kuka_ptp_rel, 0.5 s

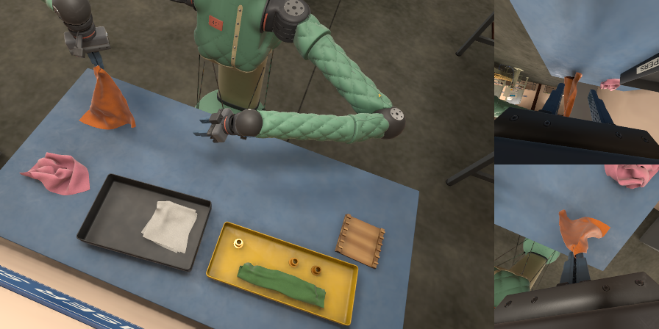R joints 118 58 -94 121 -67 100 24, 607 -258 305, 0 0 -100, 64 -77 0, 2. L joints 81 61 -77 127 115 -47 -33, 613 91 170, 1 -82 -58, 100 1 0, 45. Torso joints 546. Base. Camera 1150 373 1089, -45 -8 -89, -35 93 9

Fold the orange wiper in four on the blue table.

R: PTP_REL {A1 0.56, A2 -5.75, A3 3.80, A4 -4.05, A5 2.83, A6 2.40, A7 -14.67}
R: GRIP(0.0)
